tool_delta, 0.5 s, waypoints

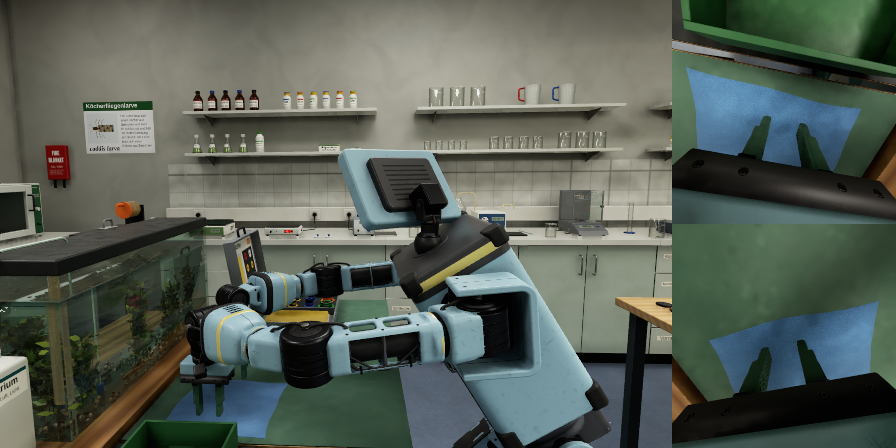R -279 540 1117, 0 100 -1, 99 0 -11, 37. L -298 541 941, 0 100 1, -99 0 11, 37. Base. Camera 579, 0 12 99, 100 1 0

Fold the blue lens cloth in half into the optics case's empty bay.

R500499525500500501500 L501500524500500500500 B500500500
